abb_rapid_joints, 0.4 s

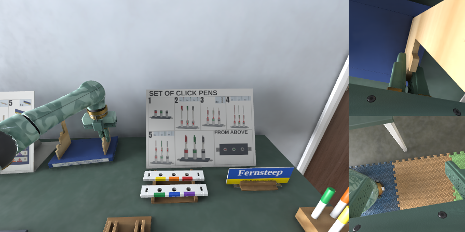R joints 63 114 -46 124 133 -69 -4, 421 -437 141, 35 24 -91, 57 -82 1, 110. L joints 90 66 -61 69 112 -115 76, 581 557 70, 9 7 -99, 61 -79 0, 5. Torso joints 165. Base. Head 28 27. Camera 230 44 456, 78 43 -45, 48 -88 0
T_ROB_R: MoveAbsJ [63.0,113.9,-46.2,123.7,133.1,-69.4,-3.5], vmax, fine, tool0;
T_ROB_R: g_MoveTo 110.0;
T_ROB_L: MoveAbsJ [89.6,65.5,-61.1,68.6,112.3,-115.0,75.9], vmax, fine, tool0;
T_ROB_L: g_MoveTo 5.4;
Set_torso [165.0];
Set_base [0.0,0.0,0.0];
Set_head [28.5,26.8];

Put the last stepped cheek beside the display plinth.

T_ROB_R: MoveAbsJ [62.9,113.8,-46.1,123.7,133.0,-69.5,-3.4], vmax, fine, tool0;
T_ROB_L: MoveAbsJ [87.3,67.7,-60.7,73.3,108.1,-109.7,75.9], vmax, fine, tool0;
T_ROB_L: g_MoveTo 0.4;
Set_base [0.1,-0.1,0.0];
